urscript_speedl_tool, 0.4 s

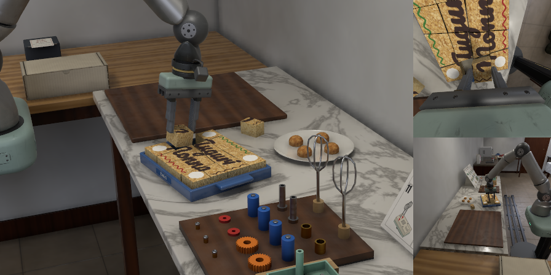R -83 562 1420, -15 99 -7, -88 -17 -44, 43. Base. Camera 1441, -2 38 92, 100 5 0

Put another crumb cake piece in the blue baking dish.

speedl(in_tool([0.004, -0.003, 0.043, 0.00, 0.00, 0.00]), a=5)
rq_move(160)
set_base([0.000, 0.000, 0.000])
